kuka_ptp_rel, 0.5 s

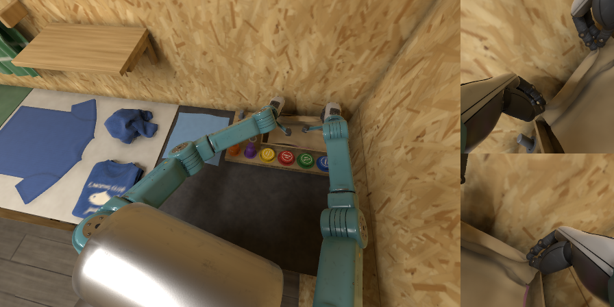R joints 79 3 -41 41 16 -43 27, 812 -119 84, 37 3 -93, 93 7 37, 0, tips 16 43 123, 27 49 125, 4 49 124. L joints 77 5 -56 59 8 -64 55, 758 67 82, 34 3 -94, -94 -8 -34, 0, tips 16 -44 122, 24 -53 125, 5 -52 123. Torso joints 214. Base. Camera 188 -53 781, 40 26 -88, 46 -89 -6

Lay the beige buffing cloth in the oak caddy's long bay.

R: PTP_REL {A1 -0.08, A2 -0.79, A3 0.07, A4 -2.95, A5 1.85, A6 -0.80, A7 -1.86}
R: GRIP(0.3)
L: PTP_REL {A1 -0.32, A2 -0.22, A3 -1.36, A4 -1.67, A5 2.98, A6 0.23, A7 -0.22}
